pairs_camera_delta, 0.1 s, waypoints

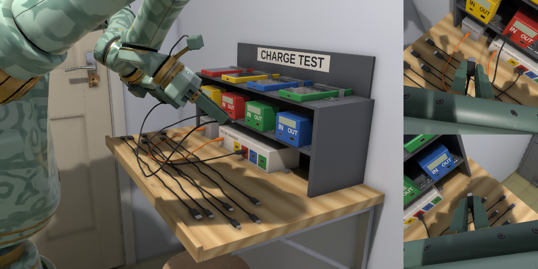R 39 -38 744, 77 62 14, -7 30 -95, 11. L -102 -99 996, 47 43 77, 79 19 -59, 15. Base. Camera 372, -1 -95 -30

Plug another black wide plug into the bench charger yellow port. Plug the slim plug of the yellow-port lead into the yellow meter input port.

R: position x=+14 y=-5 z=+17 rotation rx=-0.1 ry=-11.5 rz=-3.6 grip=-11 | L: position x=+59 y=+19 z=-37 rotation rx=-0.2 ry=+15.1 rz=+4.4 grip=-15 | base forward=+0 left=+0 turn_left=+0.0
